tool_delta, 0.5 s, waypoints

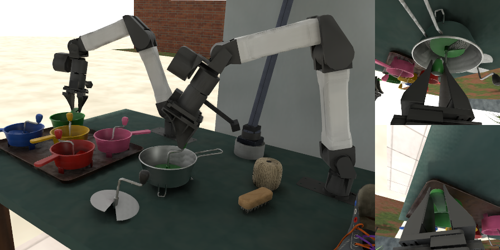R -421 342 1157, -9 96 -27, 99 12 8, 22. L 4 292 743, -49 87 8, -14 1 -99, 19. Camera 402, 2 31 95, 100 -6 0

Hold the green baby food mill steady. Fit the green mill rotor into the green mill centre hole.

R498495488501500500490 L495500489500500500490
